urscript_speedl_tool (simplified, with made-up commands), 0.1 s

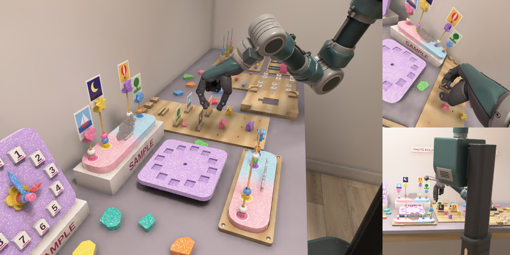R 62 314 640, -5 100 0, -94 -5 34, 22, tips 15 28 125, 24 65 126, 6 65 126, -10 40 66, -21 39 60. Base. Camera 1255, 0 52 86, 100 -1 0

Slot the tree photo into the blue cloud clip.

speedl(in_tool([-0.068, 0.197, 0.052, 0.00, 0.00, 0.00]), a=5)
rq_move(197)
set_thumb([0.000, 0.000, 0.000])
set_index([0.000, 0.000, 0.000])
set_middle([0.000, 0.000, 0.000])
set_ring([0.000, 0.000, 0.000])
set_little([0.000, 0.000, 0.000])
set_base([0.000, 0.000, 0.00])
